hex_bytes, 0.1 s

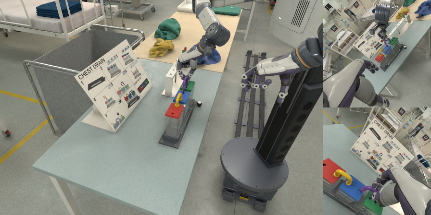R 109 502 832, 0 100 0, -96 0 30, 6, tips 15 35 124, 24 57 125, 6 56 125, -10 40 61, -20 38 57. L 298 366 519, 0 100 0, 77 0 -64, 81, tips 15 2 125, 24 -95 125, 6 -95 126, -10 -40 66, -21 -38 59. Camera 724, 0 63 77, 100 0 0

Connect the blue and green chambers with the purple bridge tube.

80080082A800800800FFF800800800800800800800800800800800800800800800800800800800800800279800800800800800800800800800800800800800800800
